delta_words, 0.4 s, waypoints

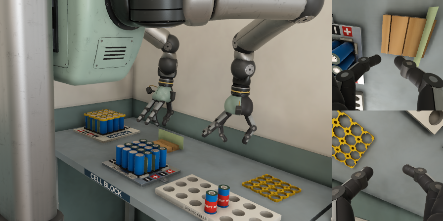R 247 358 1084, -1 100 0, -99 -1 14, 47, tips 0 -33 145, 23 101 131, 0 32 147, -23 100 132. L 0 388 1334, -7 99 -9, 70 11 71, 20, tips 0 20 145, 23 -101 131, 0 -18 146, -23 -100 131. Base. Camera 511, 1 25 97, 100 -5 0

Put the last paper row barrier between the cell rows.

R right 0t500500500i500502498m500500500r500504497 L right 24 down 22 away 72 tipaway 1 open 1t500500500i500497497m500500500r500498498
